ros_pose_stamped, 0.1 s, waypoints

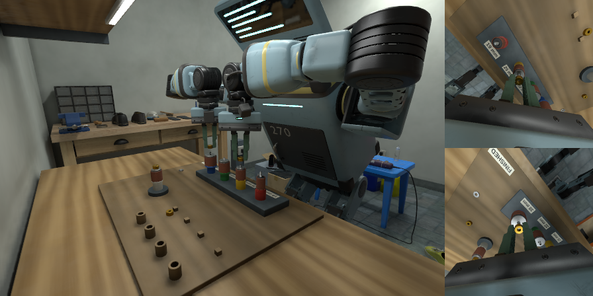R 400 -102 131, -1 -1 -100, -86 51 0, 17. L 400 59 127, 0 0 -100, 70 -71 0, 17. Base. Camera 780 526 308, -55 -80 -25, -82 57 -3
right_pose: {position: {x: 0.4003, y: -0.1018, z: 0.1309}, orientation: {x: 0.494, y: -0.869, z: 0.001, w: 0.004}}
right_gripper: {position: 0.0167}
left_pose: {position: {x: 0.4002, y: 0.0587, z: 0.1273}, orientation: {x: 0.925, y: 0.381, z: -0.002, w: 0.001}}
left_gripper: {position: 0.0168}
base: {forward: 0.0000, left: 0.0000, turn_left: 0.000}

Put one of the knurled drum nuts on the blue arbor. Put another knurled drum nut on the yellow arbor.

right_pose: {position: {x: 0.3998, y: -0.1008, z: 0.1261}, orientation: {x: 0.518, y: -0.855, z: 0.001, w: 0.004}}
right_gripper: {position: 0.0094}
left_pose: {position: {x: 0.4002, y: 0.0592, z: 0.1282}, orientation: {x: 0.925, y: 0.380, z: -0.002, w: 0.001}}
left_gripper: {position: 0.0098}
base: {forward: 0.0001, left: 0.0002, turn_left: -0.001}
